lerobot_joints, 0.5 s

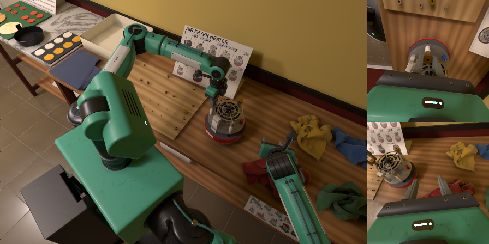R joints 69 69 -68 132 54 -51 39, 567 -216 1101, 69 42 -59, 52 -85 0, 52. L joints 100 32 -99 100 97 -84 169, 585 111 1049, 1 0 -100, 98 20 1, 24. Torso joints 676. Base. Camera -10 -323 1887, 40 43 -81, 74 -67 1
{"right_j1.pos": 68.6, "right_j2.pos": 68.6, "right_j3.pos": -67.7, "right_j4.pos": 131.6, "right_j5.pos": 54.4, "right_j6.pos": -51.1, "right_j7.pos": 39.4, "right_grip.pos": 47, "left_j1.pos": 99.6, "left_j2.pos": 31.6, "left_j3.pos": -99.3, "left_j4.pos": 99.6, "left_j5.pos": 96.8, "left_j6.pos": -84.4, "left_j7.pos": 168.8, "left_grip.pos": 22, "t1.pos": 676.0, "forward.pos": 0.0, "left.pos": 0.0, "turn_left.pos": 0.0}

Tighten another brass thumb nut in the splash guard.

{"right_j1.pos": 68.4, "right_j2.pos": 68.5, "right_j3.pos": -67.8, "right_j4.pos": 131.5, "right_j5.pos": 54.2, "right_j6.pos": -50.9, "right_j7.pos": 39.4, "right_grip.pos": 47, "left_j1.pos": 98.7, "left_j2.pos": 31.7, "left_j3.pos": -98.3, "left_j4.pos": 99.4, "left_j5.pos": 96.2, "left_j6.pos": -85.0, "left_j7.pos": 139.7, "left_grip.pos": 0, "t1.pos": 677.3, "forward.pos": 0.1, "left.pos": 0.2, "turn_left.pos": 0.0}
